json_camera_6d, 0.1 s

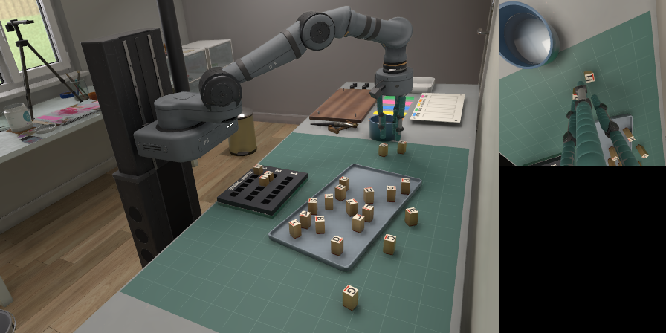R 441 -102 1166, 14 87 48, 98 -5 -21, 37. Base. Camera 546, -11 -89 -44
{"arm": {"position": [0.441, -0.102, 1.166], "rotation": [0.156, -0.497, 0.854, 0.977, -0.048, -0.206], "gripper": 0.037}, "base": [0.000, 0.000, 0.000]}

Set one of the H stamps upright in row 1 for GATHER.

{"arm": {"position": [0.476, -0.109, 1.173], "rotation": [0.168, -0.504, 0.847, 0.973, -0.053, -0.224], "gripper": 0.037}, "base": [0.000, 0.000, 0.000]}
